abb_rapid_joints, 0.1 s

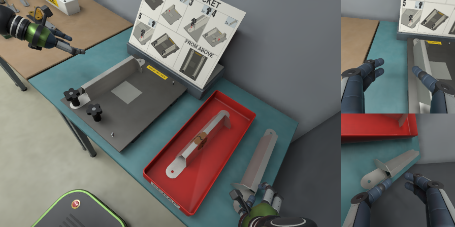R joints 44 0 87 13 -81 -33, 485 -485 62, 78 -8 -62, 59 -23 78, 26, tips 0 -22 146, 12 21 147, -12 21 146. L joints 23 -8 100 58 -79 39, 541 264 132, 74 -6 -67, -9 -100 0, 59, tips 0 39 145, 12 -38 147, -12 -38 146. Torso joints 844. Base. Camera 237 -289 568, 52 23 -82, 55 -83 12
T_ROB_R: MoveAbsJ [44.2,-0.2,87.1,12.7,-81.2,-33.2], vmax, fine, tool0;
T_ROB_R: g_MoveTo 26.0;
T_ROB_R: Set_thumb [0.0,-22.2,145.7];
T_ROB_R: Set_index [11.5,20.8,146.6];
T_ROB_R: Set_middle [-11.5,20.9,146.4];
T_ROB_L: MoveAbsJ [23.2,-8.3,100.0,58.1,-79.4,38.7], vmax, fine, tool0;
T_ROB_L: g_MoveTo 59.3;
T_ROB_L: Set_thumb [0.0,38.6,145.2];
T_ROB_L: Set_index [11.5,-38.0,146.7];
T_ROB_L: Set_middle [-11.5,-37.7,146.3];
Set_torso [844.5];
Set_base [0.0,0.0,0.0];

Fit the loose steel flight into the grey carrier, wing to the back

T_ROB_R: MoveAbsJ [44.1,0.4,84.3,13.2,-78.3,-33.8], vmax, fine, tool0;
T_ROB_R: Set_thumb [0.0,-22.0,145.6];
T_ROB_R: Set_index [11.5,20.3,146.7];
T_ROB_R: Set_middle [-11.5,20.6,146.5];
T_ROB_L: MoveAbsJ [22.9,-7.0,99.1,57.3,-80.1,34.0], vmax, fine, tool0;
T_ROB_L: g_MoveTo 48.4;
T_ROB_L: Set_thumb [0.0,30.6,145.2];
T_ROB_L: Set_index [11.5,-30.0,146.7];
T_ROB_L: Set_middle [-11.5,-29.7,146.3];
Set_base [-0.1,0.1,0.0];
